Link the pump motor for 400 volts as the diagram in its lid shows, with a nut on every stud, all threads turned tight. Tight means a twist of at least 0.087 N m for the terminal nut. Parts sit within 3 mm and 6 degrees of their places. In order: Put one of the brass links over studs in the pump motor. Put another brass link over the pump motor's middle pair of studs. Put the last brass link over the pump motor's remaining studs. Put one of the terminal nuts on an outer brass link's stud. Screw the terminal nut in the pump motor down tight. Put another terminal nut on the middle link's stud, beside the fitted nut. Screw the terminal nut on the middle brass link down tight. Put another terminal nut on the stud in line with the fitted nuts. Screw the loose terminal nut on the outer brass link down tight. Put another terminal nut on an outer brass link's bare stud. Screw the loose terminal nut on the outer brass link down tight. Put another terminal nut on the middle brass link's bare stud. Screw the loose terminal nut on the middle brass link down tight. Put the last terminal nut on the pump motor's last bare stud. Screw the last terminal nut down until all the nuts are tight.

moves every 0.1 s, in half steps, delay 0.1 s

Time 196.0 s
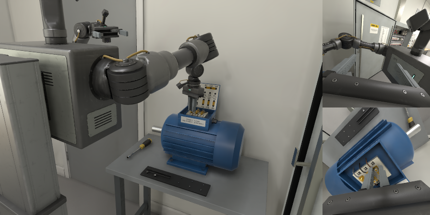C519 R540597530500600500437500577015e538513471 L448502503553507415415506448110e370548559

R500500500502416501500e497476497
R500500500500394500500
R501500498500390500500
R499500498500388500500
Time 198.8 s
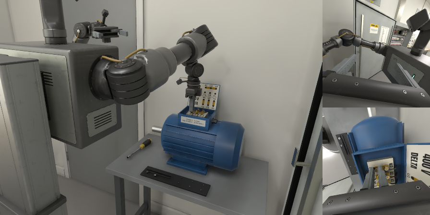C519 R540597530500600500537500593009e536507471 L447502503553507415415506448110e370548559

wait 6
R501502498
hold
hold
R501502498500546500500
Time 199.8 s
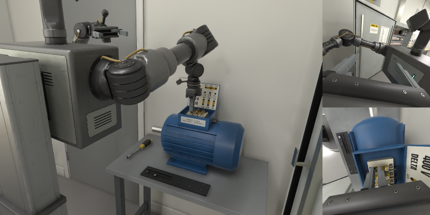C519 R540597530500600500536500593009e536506471 L447502503553507415415506448110e370548559

R501502498500592500500
R501502498500612500500
R501502498500612500500
R501502498499614502500e504514501
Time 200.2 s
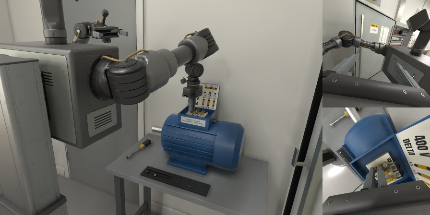C519 R540597530500600500583500556009e537511471 L448502503553507415415506448110e370548559

R501502498499614502500e502504499
R501502498500614500500e499502502
R499502498500612500500e499502502
R499502498500614500500e500500500
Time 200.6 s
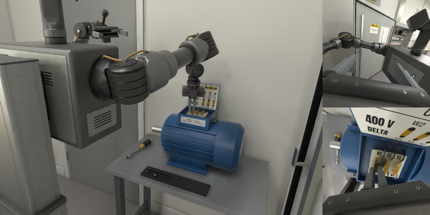C519 R540597530500600500597500477009e538511471 L448502503553507415415506448110e370548559

R499502498500614500500e499502502
R499502498500612500500e499502502
R499502498499612502500e500498500
R499502498499614502500
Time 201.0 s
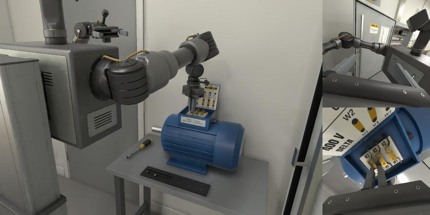C519 R541597530500600500550500413009e538511471 L448502503553507415415506448110e370548559

R498502499499614502500e499502502
R498500499499612502500e498496501
R498500499498614499500e498502501
R498500499498614499500e500506500
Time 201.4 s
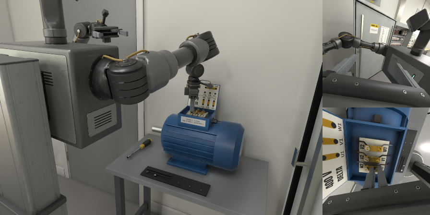C519 R541597530500600500461500408009e538511471 L448502503553507415415506448110e370548559

R498500499500614500500e497498503
R498500499500612500500e500500500
R498500499500610500500e500500500
R498500499500590500500
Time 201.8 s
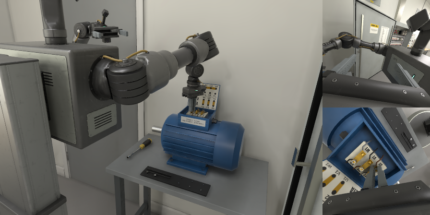C519 R541597530500600500410500456009e538511471 L448502503553507415415506448110e370548559

R498500499500564500500e498496501
R500500500499536502500
hold
R500500500500504500500
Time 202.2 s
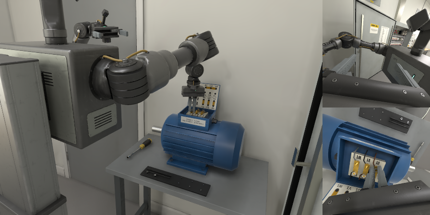C519 R540597530500600500400500494009e537511471 L448502503553507415415506448110e370548559

hold
hold
R500500500502502501510
R500500500502502501506
R500500500500500500500
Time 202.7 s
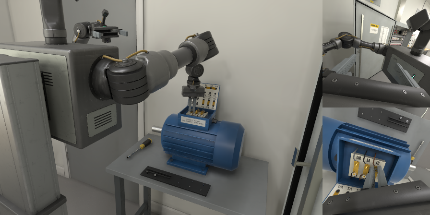C519 R540597530500600500400500495019e538511470 L448502503553507415415506448110e370548559

hold
hold
hold
R498498499
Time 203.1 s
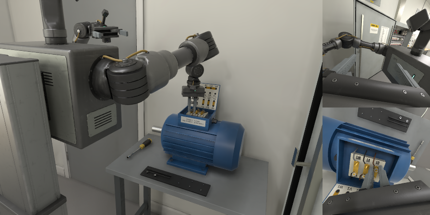C519 R540597530500600500400500495015e538511471 L447502503553507415415506448110e370548559

R497482497500496500500
R496466493502490499500
R486462484507480498500
R476470473509472496500
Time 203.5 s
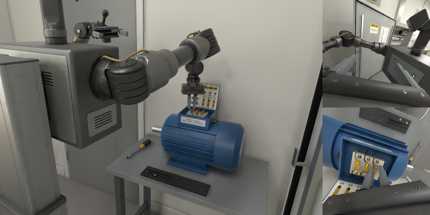C519 R539592529501600502401501487015e540507468 L448502503553507415415506448110e370548559

R472478466512468493500e536466451
R468486463512466493504
R465490460512464493500
R467494462513464491500
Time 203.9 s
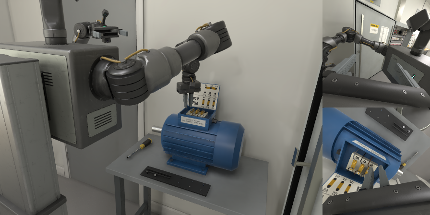C519 R531588520505599513409510461019e547501457 L448502503553507415415506448110e370548559

R467498462511464490500
R467500462509466490500
R467504462509466490500
R466510464507464487500
